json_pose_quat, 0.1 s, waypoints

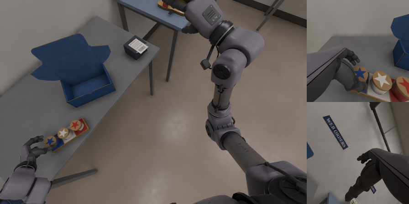R 574 -214 472, 85 20 -48, 34 48 81, 96, tips 15 -12 123, 26 105 124, 5 106 125, -16 106 122, -40 102 103. L 425 463 83, 46 -36 -81, -63 -78 -1, 66, tips 15 -6 125, 24 -87 126, 5 -87 126, -11 -40 66, -27 -38 59. Base. Camera 213 -17 758, 34 -11 -93, -32 -95 0
{"right": {"position": [0.574, -0.214, 0.472], "rotation": [0.390, 0.392, 0.766, 0.328], "gripper": 0.096, "thumb": [0.015, -0.012, 0.123], "index": [0.026, 0.105, 0.124], "middle": [0.005, 0.106, 0.125], "ring": [-0.016, 0.106, 0.122], "little": [-0.040, 0.102, 0.103]}, "left": {"position": [0.425, 0.463, 0.083], "rotation": [0.098, 0.896, -0.319, 0.292], "gripper": 0.066, "thumb": [0.015, -0.006, 0.125], "index": [0.024, -0.087, 0.126], "middle": [0.005, -0.087, 0.126], "ring": [-0.011, -0.040, 0.066], "little": [-0.027, -0.038, 0.059]}, "base": [0.000, 0.000, 0.000]}

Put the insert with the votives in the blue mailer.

{"right": {"position": [0.574, -0.215, 0.472], "rotation": [0.390, 0.397, 0.762, 0.330]}, "left": {"position": [0.430, 0.450, 0.097], "rotation": [0.081, 0.892, -0.375, 0.240], "gripper": 0.084, "thumb": [0.015, 0.004, 0.125], "index": [0.025, -0.097, 0.126], "middle": [0.005, -0.097, 0.126], "ring": [-0.012, -0.040, 0.065]}}
